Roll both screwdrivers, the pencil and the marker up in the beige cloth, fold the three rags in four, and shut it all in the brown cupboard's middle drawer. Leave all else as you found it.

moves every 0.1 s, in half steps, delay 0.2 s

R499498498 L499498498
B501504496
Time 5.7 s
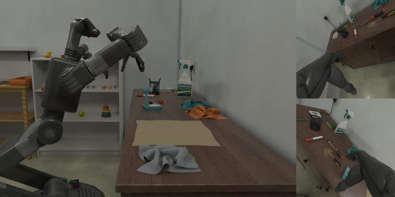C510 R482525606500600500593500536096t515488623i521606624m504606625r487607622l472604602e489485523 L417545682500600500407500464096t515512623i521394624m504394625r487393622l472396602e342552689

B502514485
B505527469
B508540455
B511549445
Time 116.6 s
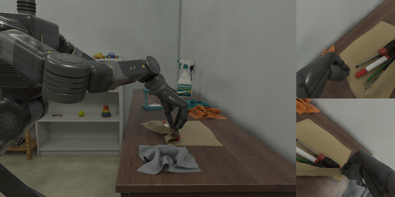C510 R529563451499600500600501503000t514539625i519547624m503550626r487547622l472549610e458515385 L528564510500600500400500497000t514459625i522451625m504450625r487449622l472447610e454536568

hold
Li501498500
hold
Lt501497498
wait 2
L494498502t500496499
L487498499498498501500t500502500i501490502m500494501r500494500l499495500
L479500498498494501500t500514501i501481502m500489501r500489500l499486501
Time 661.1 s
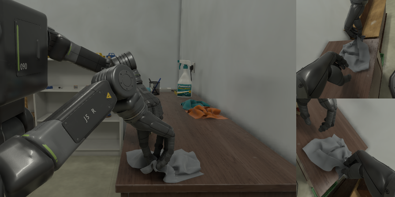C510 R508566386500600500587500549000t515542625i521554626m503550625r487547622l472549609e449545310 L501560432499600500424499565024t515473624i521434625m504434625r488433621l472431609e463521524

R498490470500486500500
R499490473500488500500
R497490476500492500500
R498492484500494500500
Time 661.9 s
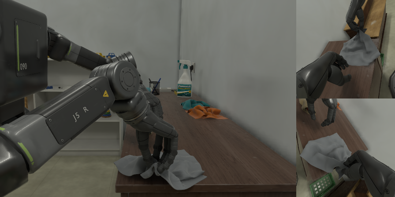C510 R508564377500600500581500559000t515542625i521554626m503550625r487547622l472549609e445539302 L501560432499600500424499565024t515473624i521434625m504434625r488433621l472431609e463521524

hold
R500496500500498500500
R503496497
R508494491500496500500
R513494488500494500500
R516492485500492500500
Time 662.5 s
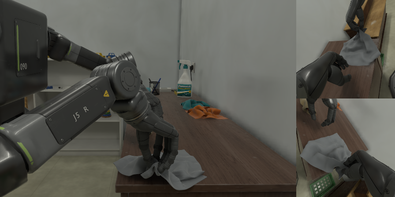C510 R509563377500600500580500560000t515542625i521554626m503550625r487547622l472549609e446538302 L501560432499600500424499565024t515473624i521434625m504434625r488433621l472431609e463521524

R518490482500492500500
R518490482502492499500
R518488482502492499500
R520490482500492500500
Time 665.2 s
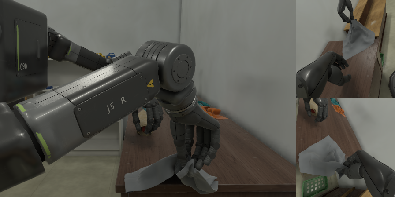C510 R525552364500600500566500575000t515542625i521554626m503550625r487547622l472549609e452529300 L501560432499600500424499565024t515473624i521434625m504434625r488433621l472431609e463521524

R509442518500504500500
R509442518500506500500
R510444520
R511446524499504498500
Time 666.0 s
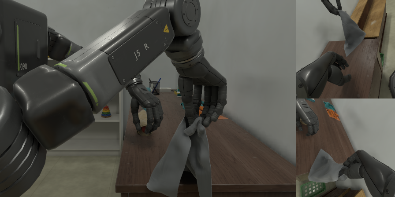C510 R529533372500600500570500572000t515542625i521554626m503550625r487547622l472549609e466523307 L501560432499600500424499565024t515473624i521434625m504434625r488433621l472431609e463521524

R516452535500504500500
R516452533500504500500
R516452535500504500500
R516454535500504500500
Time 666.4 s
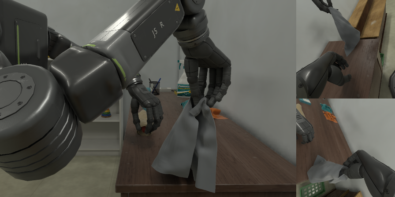C510 R533523380500600500572500570000t515542625i521554626m503550625r487547622l472549609e474519314 L501560432499600500424499565024t515473624i521434625m504434625r488433621l472431609e463521524

R516452535499504498500
R516454533499504498500
R515456531500504500500
R513462525500504500500
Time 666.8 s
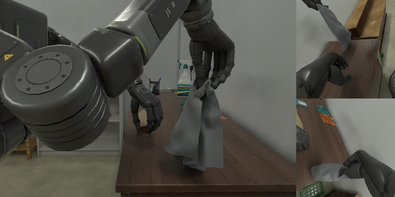C510 R537515385500600500573500568000t515542625i521554626m503550625r487547622l472549609e480513320 L501560432499600500424499565024t515473624i521434625m504434625r488433621l472431609e463521524

R509472518
R505482511
R500490506
R499494502
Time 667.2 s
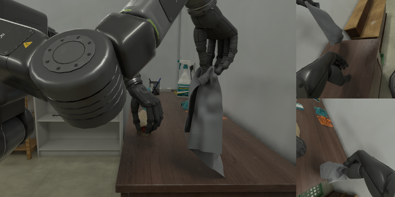C510 R539510390500600500575500567000t515542625i521554626m503550625r487547622l472549609e484510325 L501560432499600500424499565024t515473624i521434625m504434625r488433621l472431609e463521524

hold
hold
hold
hold
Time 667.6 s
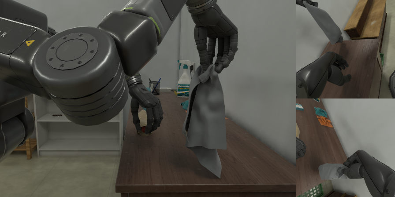C510 R539509390500600500574500567000t515542625i521554626m503550625r487547622l472549609e484509325 L501560432499600500424499565024t515473624i521434625m504434625r488433621l472431609e463521524

hold
hold
hold
hold
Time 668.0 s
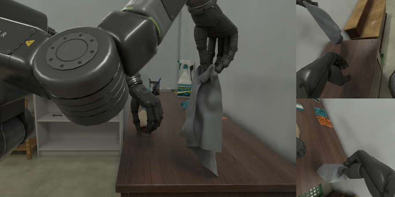C510 R539510390500600500574500567000t515542625i521554626m503550625r487547622l472549609e484509325 L501560432499600500424499565024t515473624i521434625m504434625r488433621l472431609e463521524

hold
hold
hold
hold
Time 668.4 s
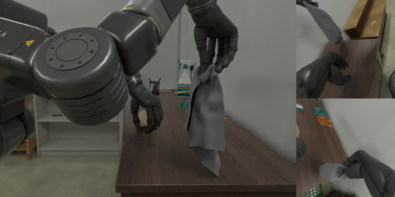C510 R539510390500600500574500567000t515542625i521554626m503550625r487547622l472549609e484509325 L501560432499600500424499565024t515473624i521434625m504434625r488433621l472431609e463521524

hold
hold
hold
hold
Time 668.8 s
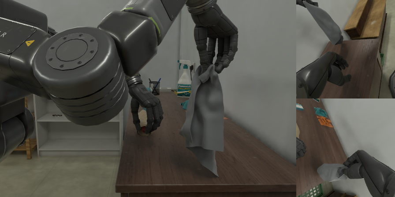C510 R539510390500600500574500567000t515542625i521554626m503550625r487547622l472549609e484509325 L501560432499600500424499565024t515473624i521434625m504434625r488433621l472431609e463521524

hold
hold
hold
hold
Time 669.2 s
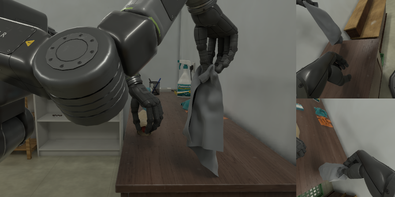C510 R539510390500600500574500567000t515542625i521554626m503550625r487547622l472549609e484509325 L501560432499600500424499565024t515473624i521434625m504434625r488433621l472431609e463521524

hold
hold
hold
hold
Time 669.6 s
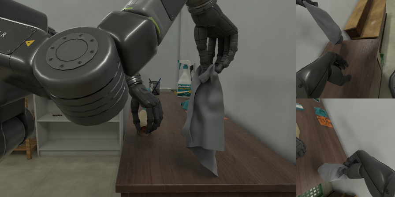C510 R539510390500600500574500567000t515542625i521554626m503550625r487547622l472549609e484509325 L501560432499600500424499565024t515473624i521434625m504434625r488433621l472431609e463521524

hold
hold
hold
hold
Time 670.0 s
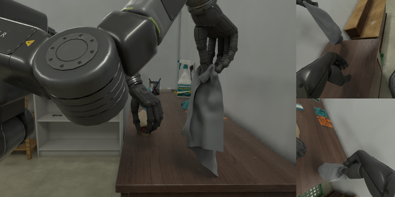C510 R539510390500600500574500567000t515542625i521554626m503550625r487547622l472549609e484509325 L501560432499600500424499565024t515473624i521434625m504434625r488433621l472431609e463521524

hold
hold
hold
hold
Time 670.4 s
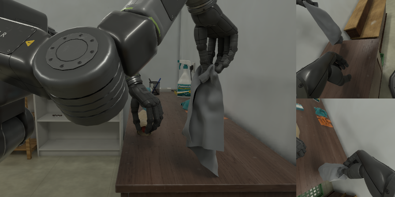C510 R539510390500600500574500567000t515542625i521554626m503550625r487547622l472549609e484509325 L501560432499600500424499565024t515473624i521434625m504434625r488433621l472431609e463521524

hold
hold
hold
hold
hold
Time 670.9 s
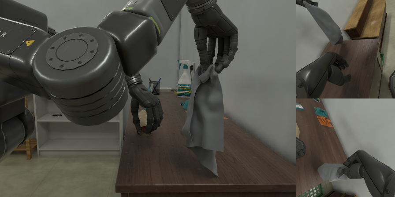C510 R539510390500600500574500567000t515542625i521554626m503550625r487547622l472549609e484509325 L501560432499600500424499565024t515473624i521434625m504434625r488433621l472431609e463521524

hold
hold
hold
R496496501500504500500 L499496502
R493496504500508500500 L498496507
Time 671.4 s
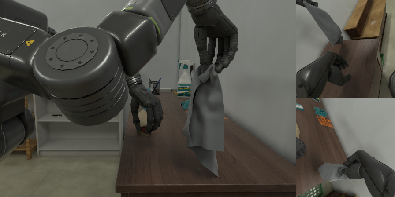C510 R539510390500600500574500567000t515542625i521554626m503550625r487547622l472549609e484509325 L501560432499600500424499565024t515473624i521434625m504434625r488433621l472431609e463521524

R488494508500514500500 L496494514499502498500
R485494513500520500500 L495492520
R482492516500528500500 L495488526500504500500
R480492518500532500500 L496486530500504500500
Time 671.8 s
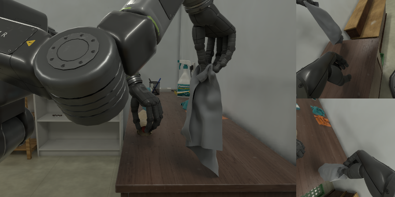C510 R538509391500600500580500560000t515542625i521554626m503550625r487547622l472549609e485509326 L501559435500600500424500565024t515473624i521434625m504434625r488433621l472431609e461520526

R478490517500534500500 L497488532500506500500
R478492517500534500500 L495488533500506500500
R478492519500534500500e509478510 L494488531500506500500
R478492519500534500500e509466504 L494486531500504500500
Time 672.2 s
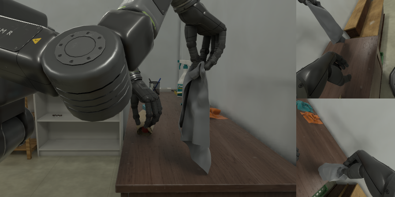C510 R533508395500600500592500538000t515542625i521554626m503550625r487547622l472549609e486508329 L500557441500600500427500568024t515473624i521434625m504434625r488433621l472431609e457517531

R480490516500534500500m501494497e509458502 L494488531500504500500
R478490517500534500500e510458505 L496488530500504500500
R478490517500534500500e509456510 L496488530500506500500
R476492517500534500500e510456514 L496488528500506500500
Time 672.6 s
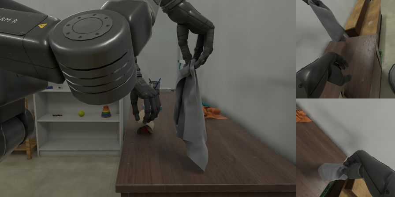C510 R530506399500600500599500516000t515542625i521554626m503550625r487547622l472549609e488501330 L500555447500600500429500570024t515473624i521434625m504434625r488433621l472431609e452514536

R476494519500532500500e510456520 L496488528
R475496522500532500500e510458522 L497490526500504500500
R475496522500534500500e510454528 L499490525499506498500
R473496522500534500500e510458528 L498492523500506500500
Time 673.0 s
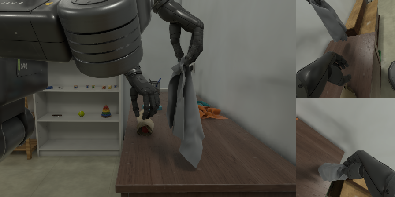C510 R526506402500600500600500497000t515542625i521554626m503550625r487547622l472549609e490493333 L499553452500600500431500572024t515473624i521434625m504434625r488433621l472431609e447510540

R473498522501534502500e508454529 L496492524500506500500
R473498522501534502500e504440530 L498492521500504500500
R473496522500534500500e499428527 L498492521500506500500
R473496520500534500500e497426532 L498494521
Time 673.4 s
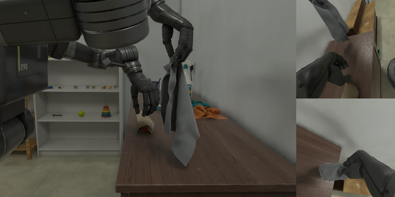C510 R521506407499600500597501474000t515542625i521554626m503550625r487547622l472549609e491483338 L499552457500600499434501575024t515473624i521434625m504434625r488433621l472431609e443508543

R473498520500534500500 L496494522500506500500
R475498522500534500500e493434540 L496494524
R473498522500534500500e490434545 L498492523502506499500
R473496520500534500500e487436541 L498492523502506499500
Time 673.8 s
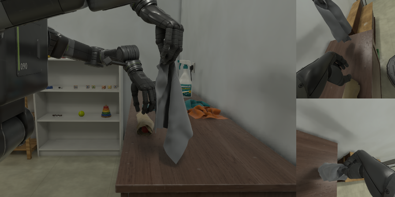C510 R516506412500600500587500451000t515542625i521554626m503550625r487547622l472549609e490470345 L499551463500600499437501577024t515473624i521434625m504434625r488433621l472431609e440506545

R474498518500530500500e489454543 L497492520500506500500
R480496516500526500500e491464540 L499492517500504500500
R484498511500520500500e492472529 L499494511
R489498505500514500500e492478517 L497496505
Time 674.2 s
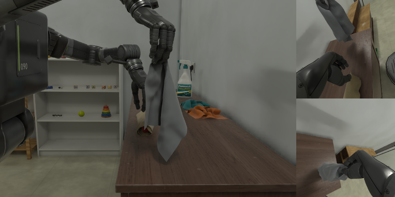C510 R511506416500600500576500435000t515542625i521554626m503550625r487547622l472549609e488460353 L499550467500600500439500580024t515473624i521434625m504434625r488433621l472431609e437504547

R494498502
L498498499
hold
hold
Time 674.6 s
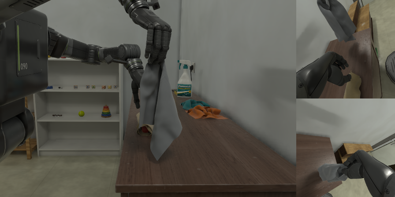C510 R511506417500600500573500431000t515542625i521554626m503550625r487547622l472549609e487457356 L499550467500600500439500580024t515473624i521434625m504434625r488433621l472431609e436504547

hold
hold
hold
hold
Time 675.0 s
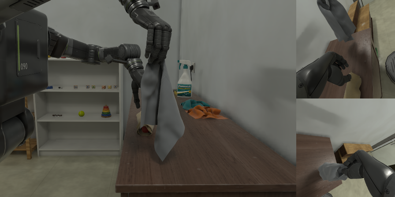C510 R511506417500600500573500431000t515542625i521554626m503550625r487547622l472549609e487457356 L499550467500600500439500580024t515473624i521434625m504434625r488433621l472431609e436504547

hold
hold
hold
R496498495
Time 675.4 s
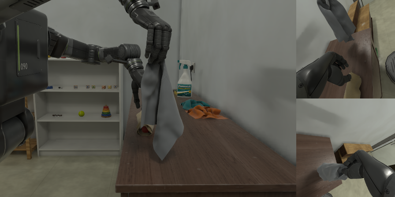C510 R511506417500600500573500432000t515542625i521554626m503550625r487547622l472549609e487457356 L499550467500600500439500580024t515473624i521434625m504434625r488433621l472431609e436504547

hold
hold
hold
hold
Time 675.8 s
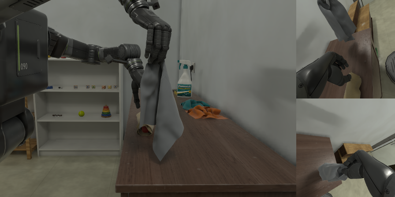C510 R511506416500600500573500431000t515542625i521554626m503550625r487547622l472549609e487457355 L499550467500600500439500580024t515473624i521434625m504434625r488433621l472431609e436504547

hold
hold
hold
hold
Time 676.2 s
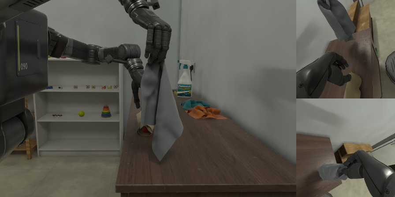C510 R511506416500600500573500432000t515542625i521554626m503550625r487547622l472549609e487457355 L499550467500600500439500580024t515473624i521434625m504434625r488433621l472431609e436504547

hold
hold
hold
hold
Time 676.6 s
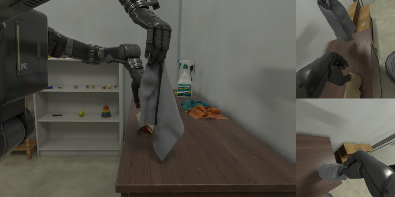C510 R511506416500600500573500432000t515542625i521554626m503550625r487547622l472549609e487457355 L499550467500600500439500580024t515473624i521434625m504434625r488433621l472431609e436504547

hold
hold
hold
hold
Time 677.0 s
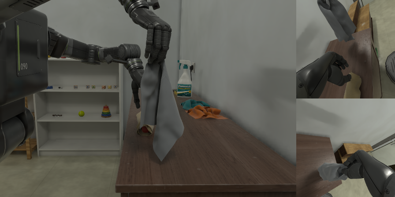C510 R511506416500600500573500432000t515542625i521554626m503550625r487547622l472549609e487457355 L499550467500600500439500580024t515473624i521434625m504434625r488433621l472431609e436504547

hold
hold
hold
R501502498e498496501
R506508498e496490499
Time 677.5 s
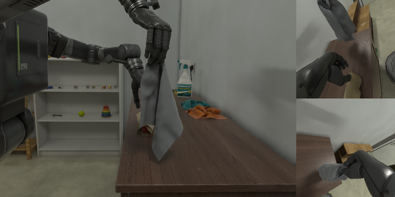C510 R511506416500600500573500432000t515542625i521554626m503550625r487547622l472549609e487457355 L499550467500600500439500580024t515473624i521434625m504434625r488433621l472431609e436504547

R512520499e495488504
R516530499502500499500e495488505
R523540500e501502504
R527544499
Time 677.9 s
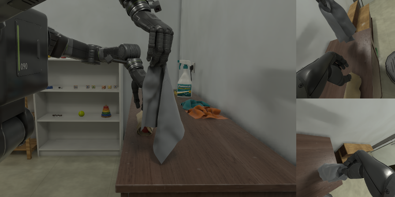C510 R513509416500600500573500432000t515542625i521554626m503550625r487547622l472549609e486456356 L499550467500600500439500580024t515473624i521434625m504434625r488433621l472431609e436504547

R527548499
R529546500
R529546500
R531546499
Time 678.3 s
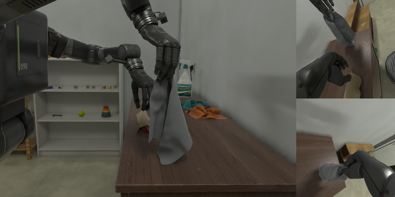C510 R519520417500600500573500431000t515542625i521554626m503550625r487547622l472549609e488460356 L499550467500600500439500580024t515473624i521434625m504434625r488433621l472431609e436504547

R531544499
R533544499
R535544498
R535544498e508526512
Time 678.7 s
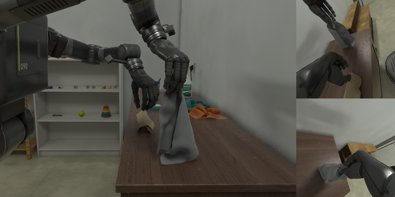C510 R525528417500600500573500432000t515542625i521554626m503550625r487547622l472549609e490466358 L499550467500600500439500580024t515473624i521434625m504434625r488433621l472431609e436504547

R535544498e506522515
R533542499
R533544499
R533544499
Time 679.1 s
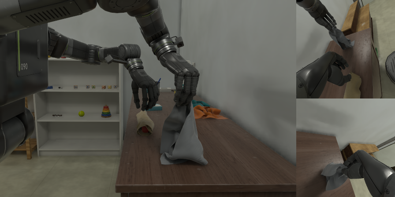C510 R532537417500600500573500432000t515542625i521554626m503550625r487547622l472549609e492471360 L499550467500600500439500580024t515473624i521434625m504434625r488433621l472431609e436504547

R535542500
R535540500
R537540500
R539536499
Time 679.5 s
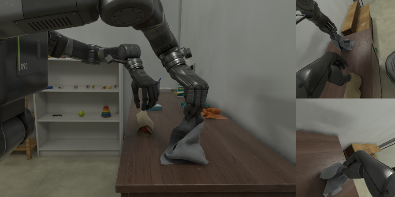C510 R539546418500600500573501432000t515542625i521554626m503550625r487547622l472549609e493477363 L499550467500600500439500580024t515473624i521434625m504434625r488433621l472431609e436504547

R543532498
R548528499
R548526499
R548526501e499544527
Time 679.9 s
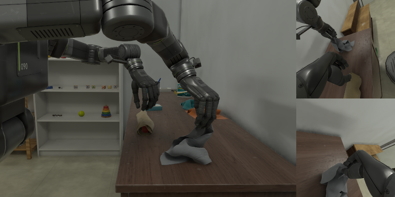C510 R549553418500600500573501431000t515542625i521554626m503550625r487547622l472549609e493483367 L499550467500600500439500580024t515473624i521434625m504434625r488433621l472431609e436504547

R550526500e499554532
R550526500e495554535
R550524500e491550542
R548524501e487548549
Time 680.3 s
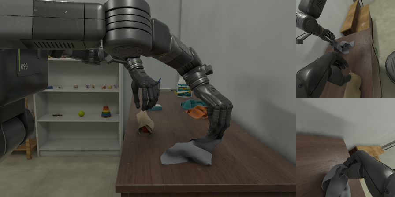C510 R558558418499600500573501432000t515542625i521554626m503550625r487547622l472549609e493492373 L499550467500600500439500580024t515473624i521434625m504434625r488433621l472431609e436504547

R549526498e481546564
R549526498
R539522497
R520512498
